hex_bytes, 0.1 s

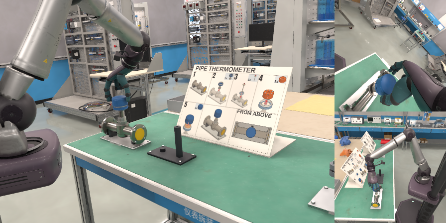R -207 238 1158, 0 100 1, -88 0 48, 72, tips 15 3 124, 24 91 126, 7 91 126, -10 40 66, -22 39 60. Base. Camera 1214, -2 26 97, 100 8 0

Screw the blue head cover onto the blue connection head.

7FE8058088088075573EC800800800800800800800800800800800800800800800800800800
